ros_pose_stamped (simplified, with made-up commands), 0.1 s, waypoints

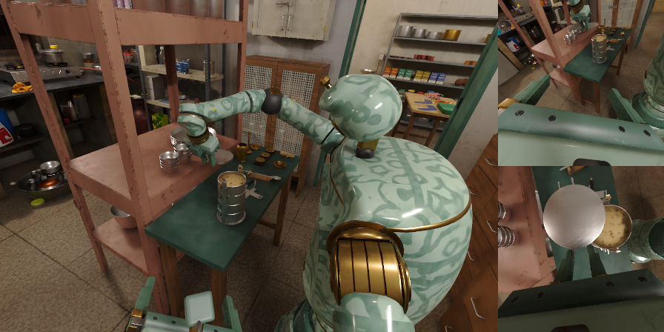R 556 -160 260, -5 -40 -91, -99 17 -2, 27. L 337 353 339, 45 -80 -39, -87 -31 -38, 110. Base. Camera 212 531 689, 23 -83 -50, -95 -30 6
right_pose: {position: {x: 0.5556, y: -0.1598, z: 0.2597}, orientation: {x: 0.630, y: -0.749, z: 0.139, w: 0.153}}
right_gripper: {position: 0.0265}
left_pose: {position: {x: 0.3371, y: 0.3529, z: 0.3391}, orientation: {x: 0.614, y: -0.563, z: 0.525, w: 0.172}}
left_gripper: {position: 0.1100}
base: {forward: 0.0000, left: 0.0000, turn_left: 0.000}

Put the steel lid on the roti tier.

right_pose: {position: {x: 0.5288, y: -0.1459, z: 0.2570}, orientation: {x: 0.630, y: -0.749, z: 0.139, w: 0.153}}
right_gripper: {position: 0.0009}
left_pose: {position: {x: 0.3364, y: 0.3529, z: 0.3394}, orientation: {x: 0.615, y: -0.564, z: 0.524, w: 0.170}}
base: {forward: -0.0002, left: -0.0005, turn_left: 0.000}
